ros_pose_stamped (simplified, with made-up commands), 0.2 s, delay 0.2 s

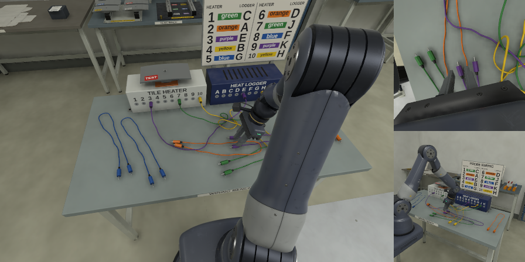R 441 -75 48, 1 35 -94, 100 -2 0, 25. Base. Head -9 50. Camera 17 160 648, 63 -11 -77, -15 -99 1
pose: {position: {x: 0.4406, y: -0.0754, z: 0.0481}, orientation: {x: -0.702, y: -0.690, z: -0.127, w: 0.125}}
gripper: {position: 0.0255}
base: {forward: 0.0000, left: 0.0000, turn_left: 0.000}
head: {pan: -0.151, tilt: 0.879}

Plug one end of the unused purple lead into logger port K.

pose: {position: {x: 0.4399, y: -0.0777, z: 0.0173}, orientation: {x: -0.689, y: -0.703, z: -0.121, w: 0.126}}
